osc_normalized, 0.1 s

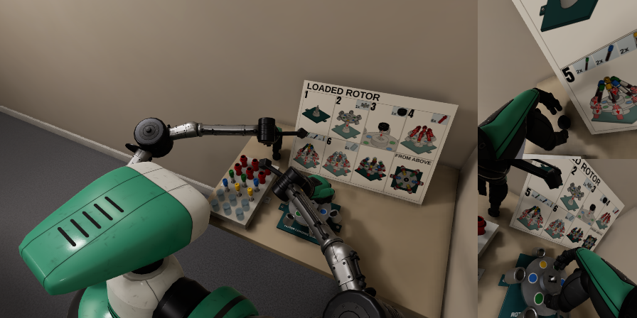R 545 -169 59, 0 0 -100, 98 -20 0, 59, tips 15 10 124, 24 83 126, 6 84 125, -10 40 63, -22 39 57. L 698 52 8, -1 -1 -100, -87 -50 1, 38, tips 15 -20 124, 24 -73 125, 6 -74 125, -10 -41 66, -21 -39 60. Base. Camera 85 -391 806, 47 49 -73, 62 -78 -12

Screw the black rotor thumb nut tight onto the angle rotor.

[0.052, -0.090, 0.062, 0.000, 0.000, 0.000, -0.22, 0.000, 0.000, 0.000, 0.000, 0.000, 0.000, 0.000, 0.000, 0.000, 0.000, -0.001, 0.007, 0.000, 0.000, 0.000, 0.001, 0.003, -0.030, 0.000, 0.000, 0.000, 0.21, -0.001, -0.008, 0.000, 0.000, 0.000, 0.000, 0.000, 0.000, 0.000, 0.000, 0.000, 0.000, 0.000, 0.000, 0.000, 0.000, 0.000, 0.000]
